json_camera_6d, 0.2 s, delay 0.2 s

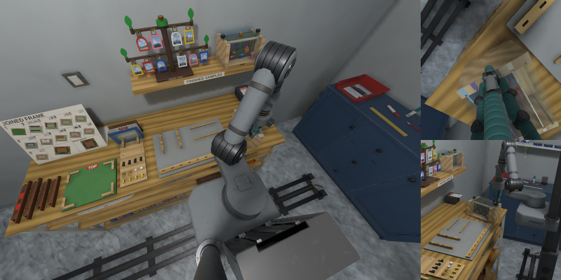R 258 -35 860, 0 54 84, -97 21 -14, 24. Camera 864, 0 -54 -84
{"arm": {"position": [0.258, -0.035, 0.860], "rotation": [0.253, 0.817, -0.519, -0.967, 0.214, -0.136], "gripper": 0.024}}

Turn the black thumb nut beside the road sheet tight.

{"arm": {"position": [0.257, -0.034, 0.859], "rotation": [-0.168, 0.833, -0.528, -0.986, -0.142, 0.091], "gripper": 0.000}}
